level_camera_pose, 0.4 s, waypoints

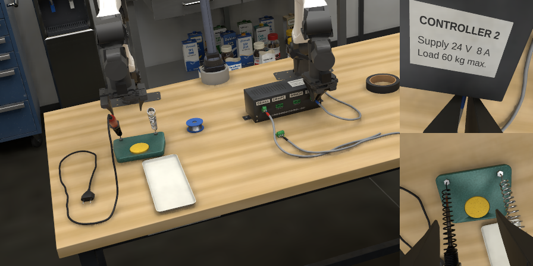R -300 722 1524, 0 100 -2, 99 1 17, 75. L 244 801 1628, 1 100 1, 97 -1 26, 9. Camera 849, -6 47 88, 99 12 0
R425681631500600498599501517075 L561700657501600501597499526009

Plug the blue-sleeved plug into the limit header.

L561700655501600497597500526024
